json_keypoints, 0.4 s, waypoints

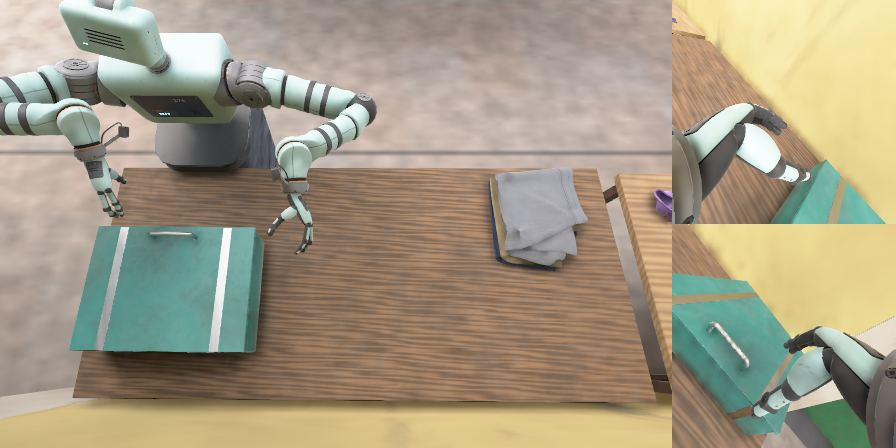R 414 -78 292, 14 2 -99, 98 16 15, 81, tips 13 -10 103, 18 88 105, 4 90 105. L 534 349 312, 74 -57 -35, -52 -82 24, 63, tips 13 -2 105, 18 -77 105, 3 -78 105. Base. Camera 778 482 1135, -33 -1 -94, -1 100 -1
{"right": {"points": [396.9, -80.7, 410.8, 365.1, -86.3, 284.7, 463.3, -69.9, 299.4], "thumb": [12.5, -10.2, 103.3], "index": [17.7, 88.2, 104.6], "middle": [3.6, 89.8, 105.5]}, "left": {"points": [444.8, 417.8, 353.9, 512.6, 315.2, 321.9, 555.4, 383.6, 301.6], "thumb": [13.3, -1.6, 104.7], "index": [17.8, -77.2, 105.2], "middle": [3.3, -77.6, 105.5]}, "base": [0.0, 0.0, 0.000]}

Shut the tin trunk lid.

{"right": {"points": [376.2, -106.5, 417.8, 347.9, -114.6, 291.1, 444.7, -93.2, 308.0], "thumb": [12.6, -10.2, 103.3], "index": [17.6, 88.3, 104.7], "middle": [3.9, 90.0, 105.3]}, "left": {"points": [444.3, 417.5, 354.2, 512.1, 314.8, 322.2, 555.0, 383.4, 301.9], "thumb": [13.1, -1.5, 104.7], "index": [17.5, -76.8, 105.7], "middle": [3.3, -77.8, 105.5]}, "base": [0.1, -0.2, 0.000]}
